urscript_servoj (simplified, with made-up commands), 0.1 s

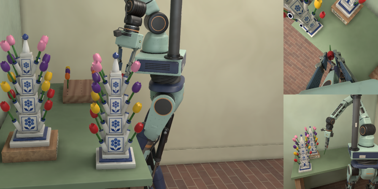R joints -22 29 73 131 -58 43 57, 101 397 258, 14 19 -97, 97 -22 10, 25. Torso joints 425. Base. Camera -264 1878 643, 18 -94 -29, -98 -19 3
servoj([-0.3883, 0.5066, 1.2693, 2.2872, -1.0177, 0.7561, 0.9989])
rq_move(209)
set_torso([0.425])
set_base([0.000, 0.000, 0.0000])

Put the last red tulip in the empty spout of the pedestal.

servoj([-0.6224, 0.5613, 1.1799, 2.1983, -1.1091, 0.8178, 1.0831])
rq_move(255)
set_torso([0.424])
